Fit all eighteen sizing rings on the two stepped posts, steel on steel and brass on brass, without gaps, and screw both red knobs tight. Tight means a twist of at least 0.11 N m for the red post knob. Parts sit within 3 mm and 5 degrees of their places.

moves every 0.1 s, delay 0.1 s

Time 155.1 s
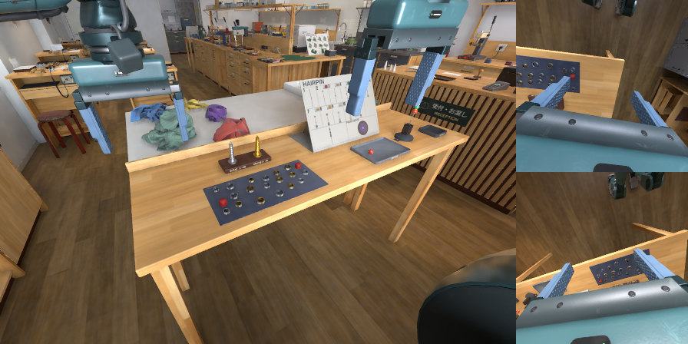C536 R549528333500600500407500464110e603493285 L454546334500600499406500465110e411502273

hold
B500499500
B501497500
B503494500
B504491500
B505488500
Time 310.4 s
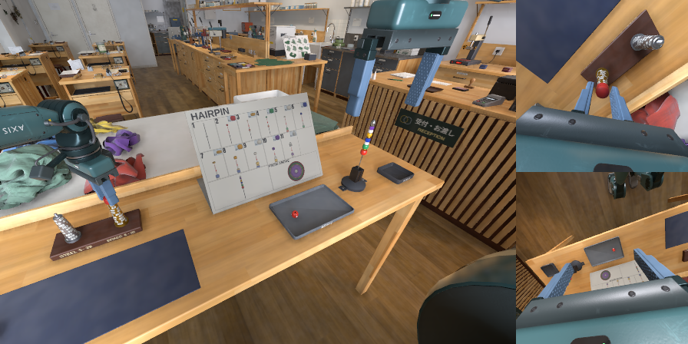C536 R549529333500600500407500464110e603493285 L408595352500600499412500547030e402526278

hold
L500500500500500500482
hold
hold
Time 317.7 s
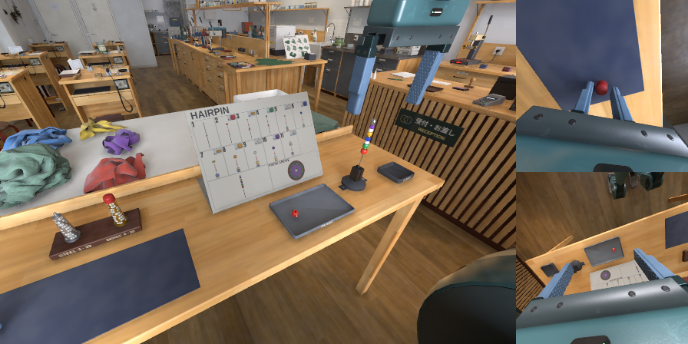C536 R549528333500600500407500464110e602493285 L380617286500600500492500400031e366539215

hold
hold
hold
L500500500500500500481
hold
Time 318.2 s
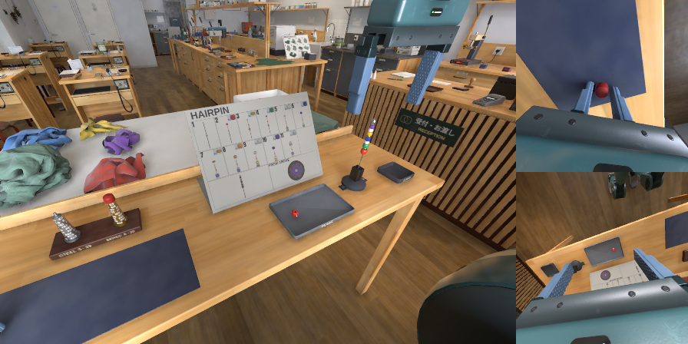C536 R549528333500600500407500464110e602493285 L380618286500600500492500400031e366540215

hold
hold
L500499500
L500494500
L500486502500499500500
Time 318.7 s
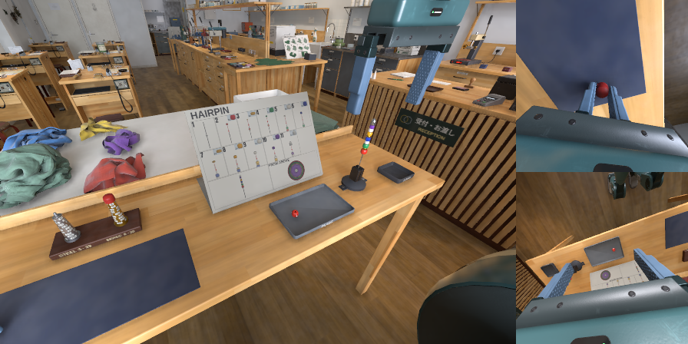C536 R549528333500600500407500464110e602493285 L380618286500600500492500400023e366540215

L501478507500496500500
L502473514500491500500
L503473525500487500500
L503476534500484500500e503486531
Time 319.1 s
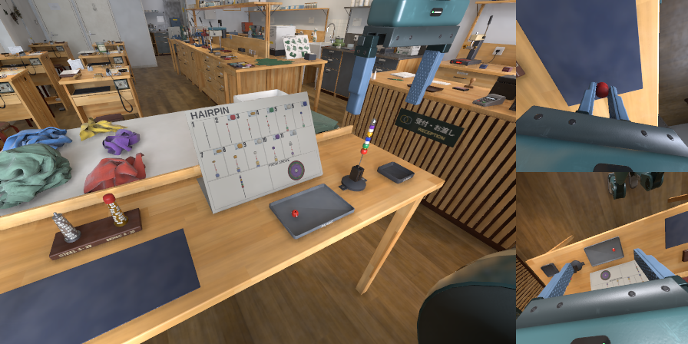C536 R549528333500600500407500464110e602493285 L380610289500600500498500400023e366538217

L504480539500483500500
L504481540500482500500
L504482540501482500500
L504482539501483501500
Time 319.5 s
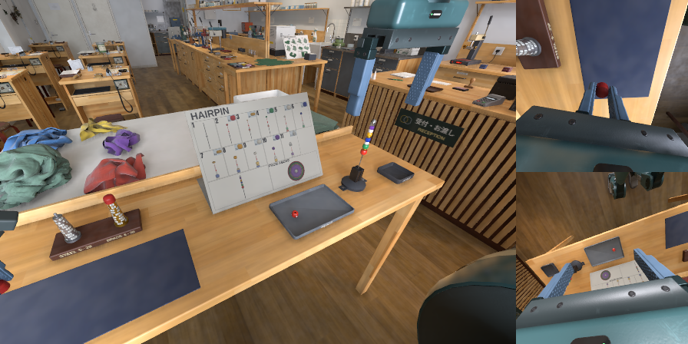C536 R549528333500600500407500464110e602493285 L382601304500600499522499402023e368533231

L504481539500483501500
L504481540500483500500
L503484542501482500500
L500489542501482500500
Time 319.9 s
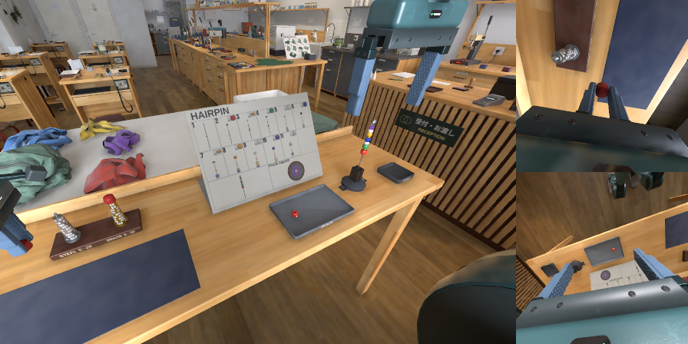C536 R549528333500600500407500464110e602493285 L384593320500600499546499411023e374530246

L498494537500483500500
L496497531500484501500
L496499523501485501500
L497500515501488501500
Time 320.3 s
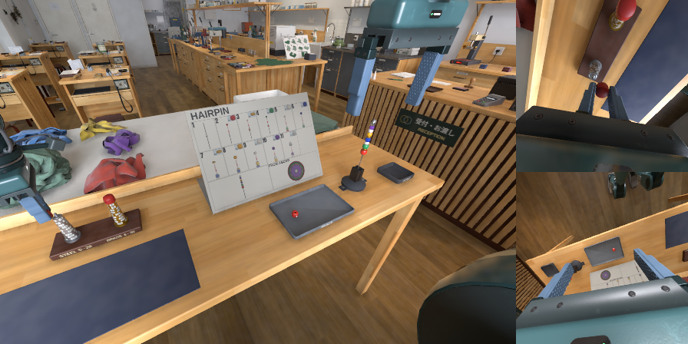C536 R549528333500600500407500464110e602493285 L384590335501600499564499423023e383530261

L498501508
L500501503500498500500
hold
hold
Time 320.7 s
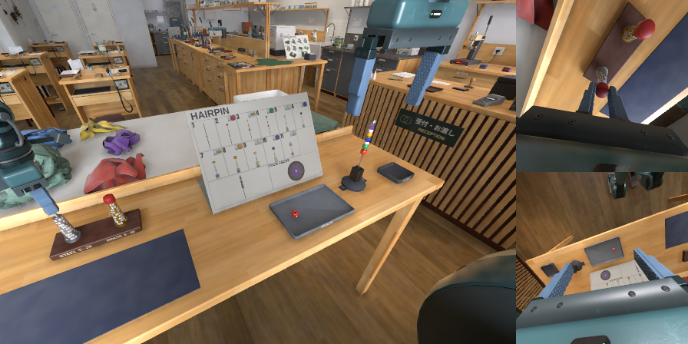C536 R549528333500600500407500464110e602493285 L383590341500600500574500433023e386531265

hold
hold
L499499500
hold
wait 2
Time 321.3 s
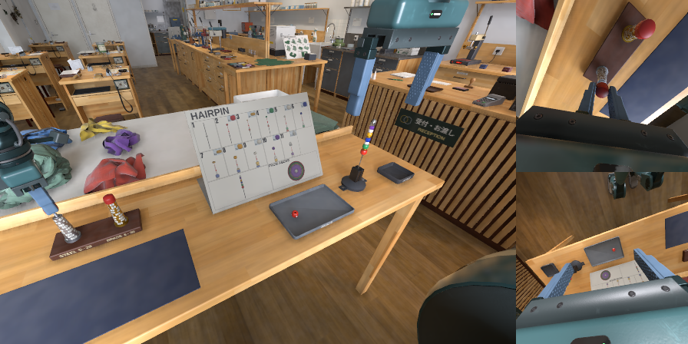C536 R549528333500600500407500464110e602493285 L383590340500600500575500433023e386531265

L500504499
L500507499
L499508499
L499507500e500500499
L500506500e500500499
